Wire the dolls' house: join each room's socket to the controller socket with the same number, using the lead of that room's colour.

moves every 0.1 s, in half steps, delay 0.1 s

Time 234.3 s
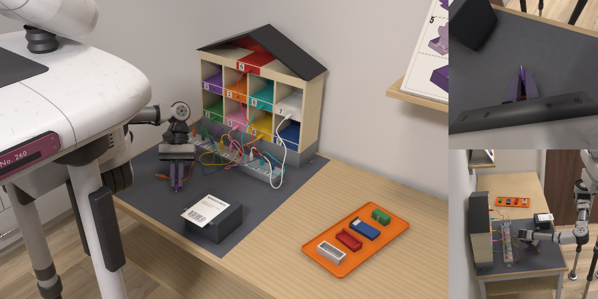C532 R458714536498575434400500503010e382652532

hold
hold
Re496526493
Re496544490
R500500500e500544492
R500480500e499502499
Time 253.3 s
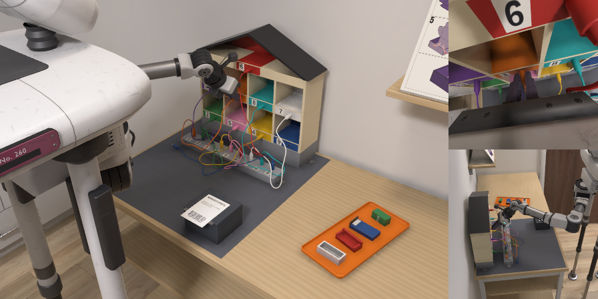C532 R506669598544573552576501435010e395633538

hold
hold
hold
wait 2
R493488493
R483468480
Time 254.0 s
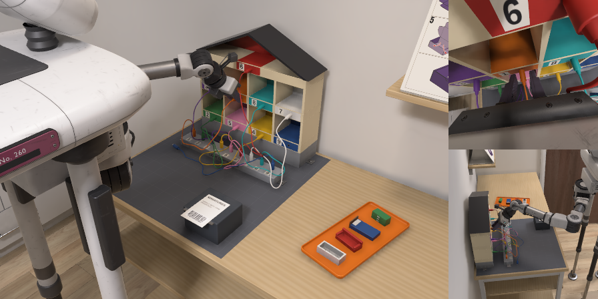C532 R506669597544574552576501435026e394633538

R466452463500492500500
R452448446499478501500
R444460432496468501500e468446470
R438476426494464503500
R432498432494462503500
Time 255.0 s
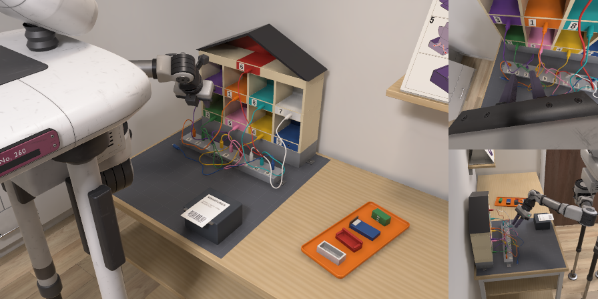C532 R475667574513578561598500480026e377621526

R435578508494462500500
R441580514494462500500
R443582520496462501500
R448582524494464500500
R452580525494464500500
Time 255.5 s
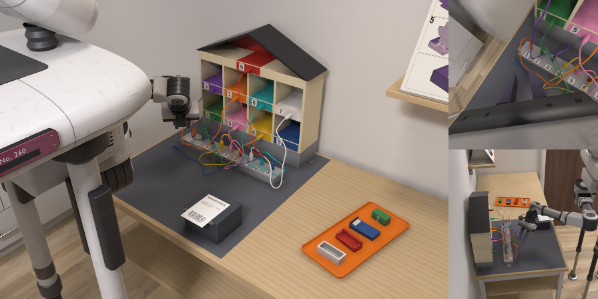C532 R461685577494580559599500510026e375628526

R456574524494468500500
R469554517497476500500
R484526510
R497506503500496500500
hold
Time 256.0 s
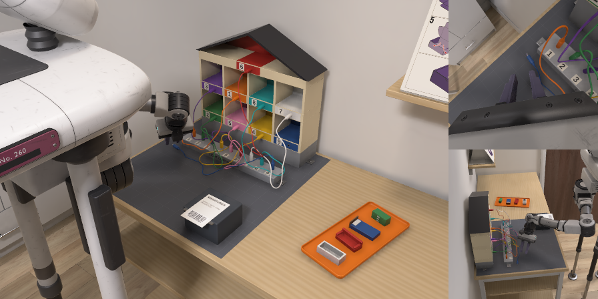C532 R451701582481582553594500533026e376636528

hold
R491520528507502501500
R486540554514502506500
R494546559516502507500
R511538551514502506500
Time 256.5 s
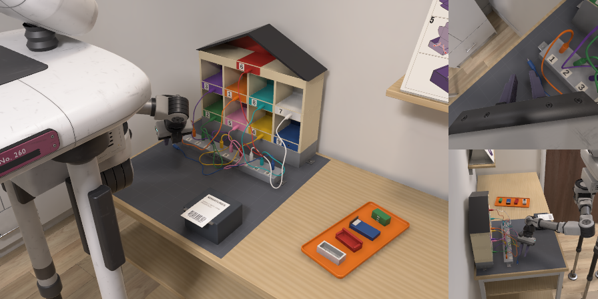C532 R450706589479579558594500533026e378640530

R516532533511502503500
R516530516507502501500
R510524504
R504518501
R500508500e503498503
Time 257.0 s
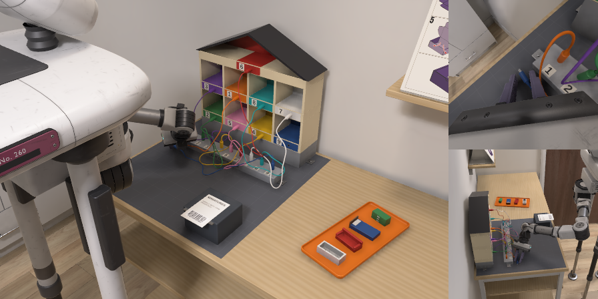C532 R453713595479574564595500532026e382644533

hold
R500502500500500500474
hold
hold
hold
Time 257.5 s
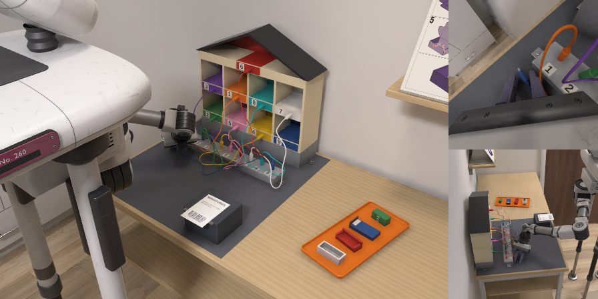C532 R453714595479574564595500532023e383644533

hold
hold
hold
hold
hold
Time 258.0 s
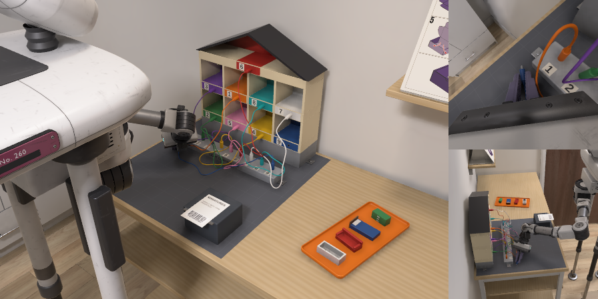C532 R453714595479574564595500532011e383644533

hold
R499480499
R500456497
R500442492487504496500
R501444484475510491500
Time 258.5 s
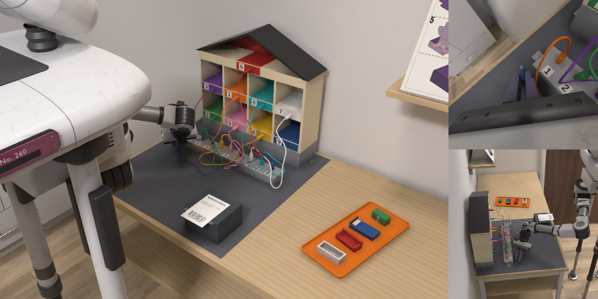C532 R453709595479575563595500532011e382641533

R506448469466514489500
R511454449465516490500
R518464425466520491500
R524476408469522494500
R533486397476524496500
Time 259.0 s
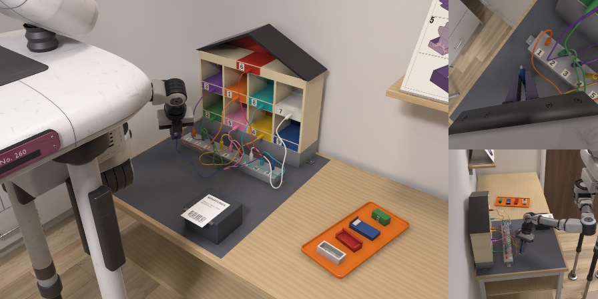C532 R456697579494592539599500516011e375633527

R541490394482526499500
R552488397487526499500
R564486405492526500500
R576482415496524501500
R584478425497524500500
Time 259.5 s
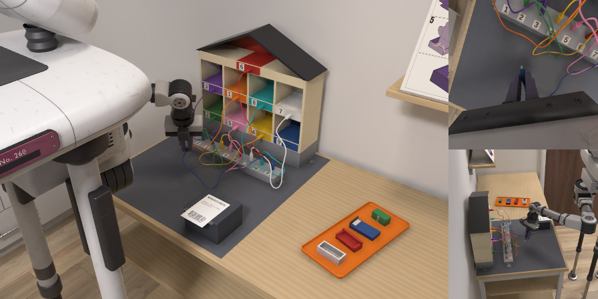C532 R470693553502596529600500493011e379631529

R589474434500526500500
R593472438500526500500
R596472441500526500500
R598474448500524500500
R603476459501524499500
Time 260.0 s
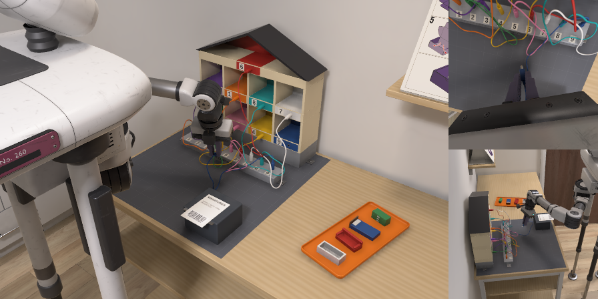C532 R492687538507596529596501472011e396627538

R608482475503526497500
R607494503507526496500
R605504531511526494500
R595516555517524492500
R581526567523524486500
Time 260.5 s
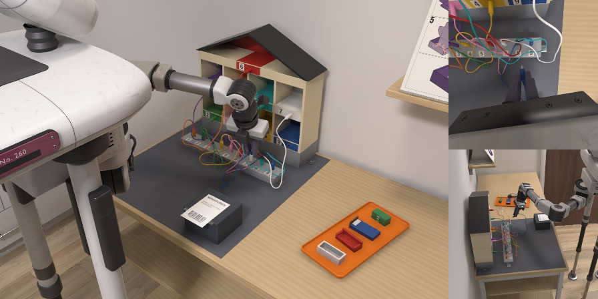C532 R521685539518593533587501450011e424626544

R565532565527522482500
R554532557530518479500
R542530548531516477500
R534530542530514476500
R528530537520508483500
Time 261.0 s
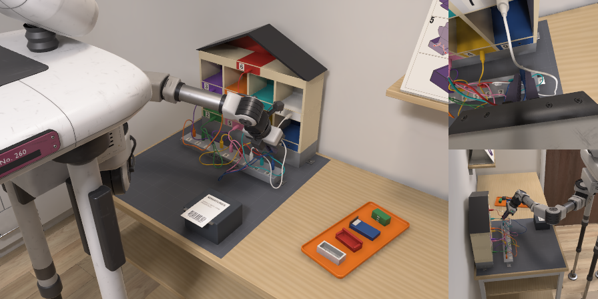C532 R535692551538579548578501437011e426632545

R525528531
R517518520
hold
hold
hold
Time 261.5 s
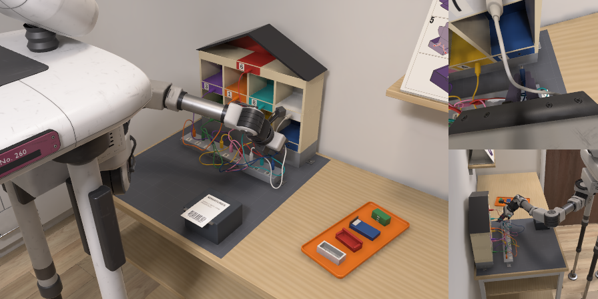C532 R539696556543574551577500436011e427637546

R507504513
R517508523
R518506524
R516502518503500500500
R508500514
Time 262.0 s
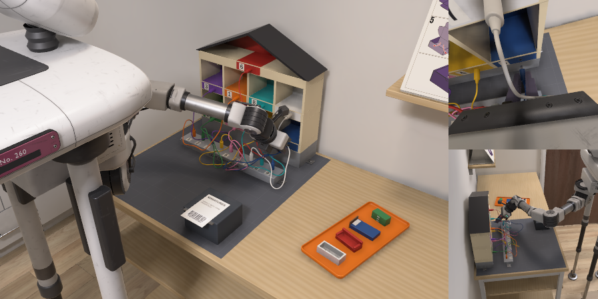C532 R542697561543574552577500436011e429638546

R506502508
R506502508
R508500508
R510500510
R508500508
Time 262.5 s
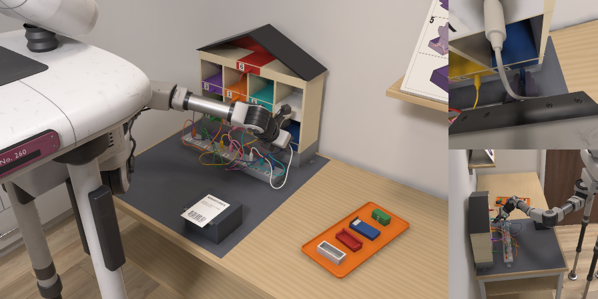C532 R544698563543574552577501436011e431639546

R507500510
hold
hold
R506500511
R510500516
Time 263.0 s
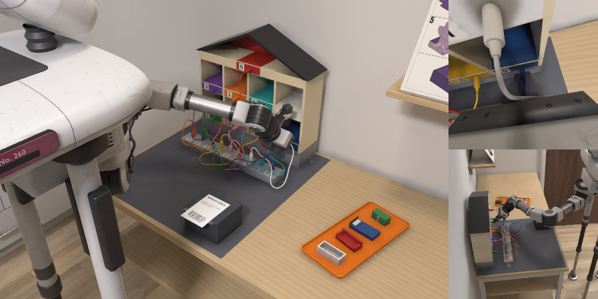C532 R545697563543574552577501436011e431639546

R513502518
R516502521
R513502518
hold
hold
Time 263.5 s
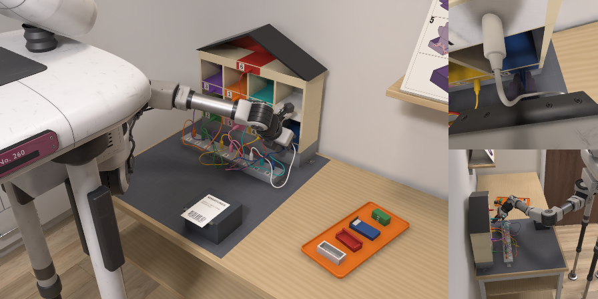C532 R546697565542575551577501436011e433639546

hold
R501500507
R497500500
hold
R497500500
R497500500
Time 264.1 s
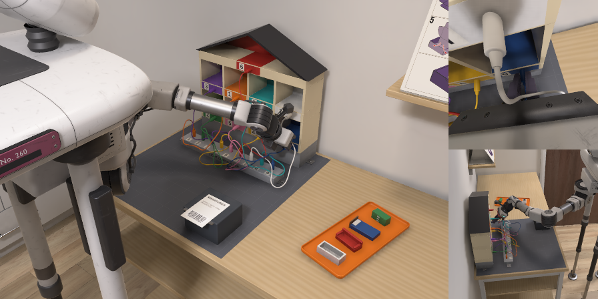C532 R546697565543574552577501436011e432639546

hold
R497500500500500500515
hold
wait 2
R497496497
R487482484
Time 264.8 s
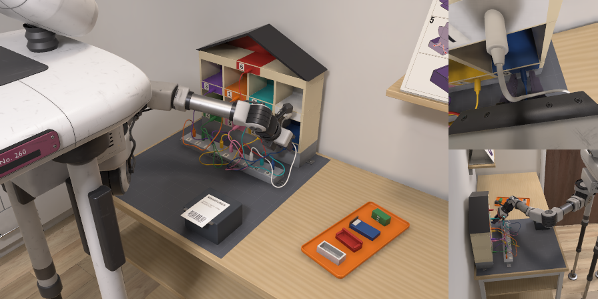C532 R545697565543574552576501436026e432639546

R475464466
R458450446501498499500e467462496
R446448435503496497500e458460494
R438450429504496496500e451464493
R435454429504496496500
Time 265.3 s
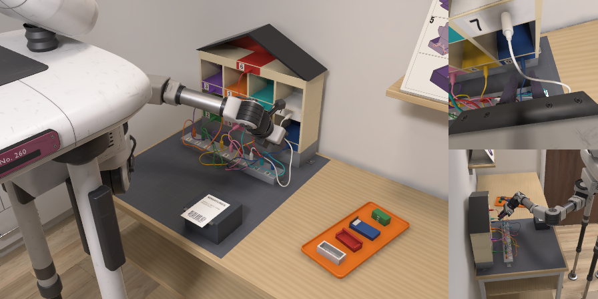C532 R537689555543573553577501437026e425633545

R432450435504496499500
R429444441504496499500
R431434450504496496500
R431428459504496496500
R434426470504496499500e441456472
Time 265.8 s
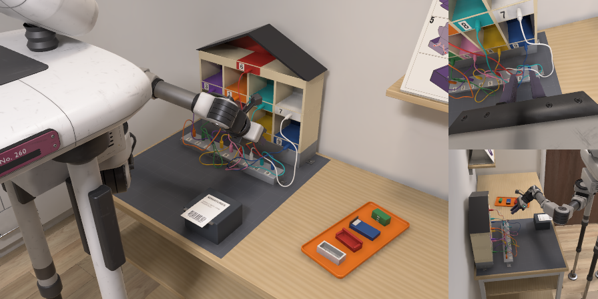C532 R519675539544569558579500439026e411625542

R442432479504496499500e443460472
R466458489
R489484497
hold
hold
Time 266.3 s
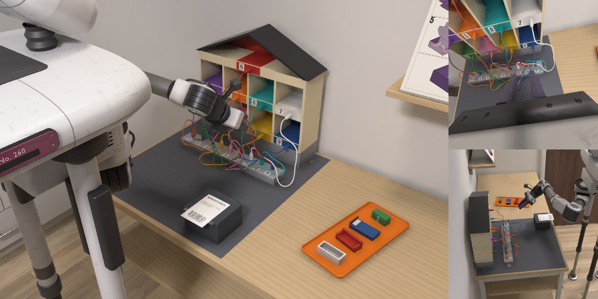C532 R508662534544567560581501441026e400618537

hold
hold
R500500500
hold
hold
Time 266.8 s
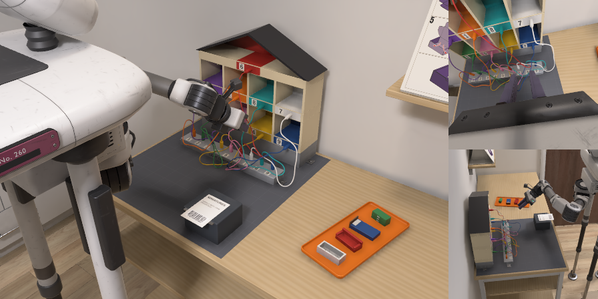C532 R508662534544567560581501441026e400617537

hold
hold
hold
hold
hold
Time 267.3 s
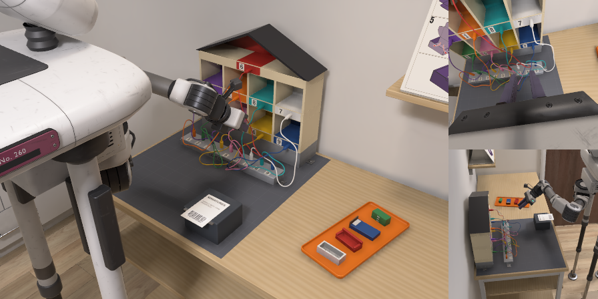C532 R508662534544567560581501441026e400617537

done
